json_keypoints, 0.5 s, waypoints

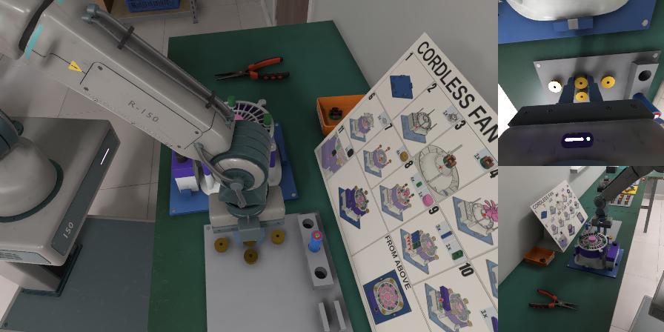R 554 -83 13, 0 -1 -100, 98 22 0, 24. Camera 605 -335 542, -10 61 -78, 99 10 -5
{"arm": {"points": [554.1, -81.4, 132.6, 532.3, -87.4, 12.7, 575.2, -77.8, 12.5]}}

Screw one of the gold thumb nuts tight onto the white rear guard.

{"arm": {"points": [544.2, -69.7, 185.1, 534.4, -74.4, 65.2, 553.2, -67.5, 65.1]}}
